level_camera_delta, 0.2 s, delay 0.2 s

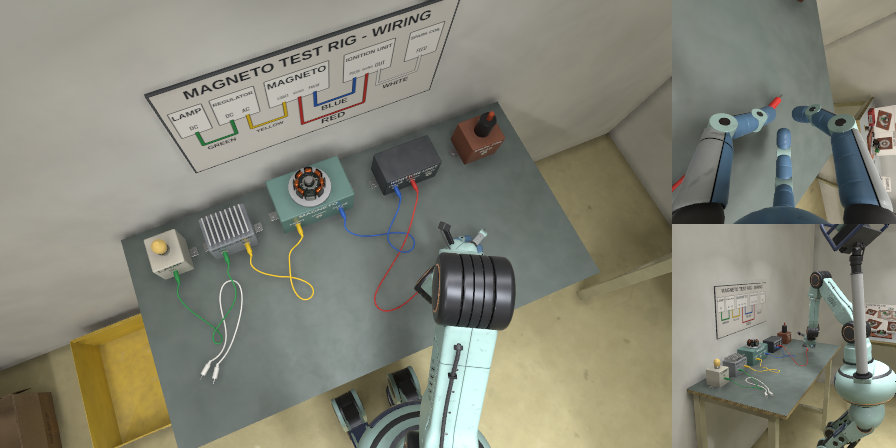R 362 1123 333, 55 59 59, 83 -41 -38, 23, tips 0 -19 146, 17 10 146, -17 9 146. Base. Camera 2003, 1 95 32, 100 -1 0

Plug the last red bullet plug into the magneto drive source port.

R519526522500500500499i500500500m500500500 B500500500
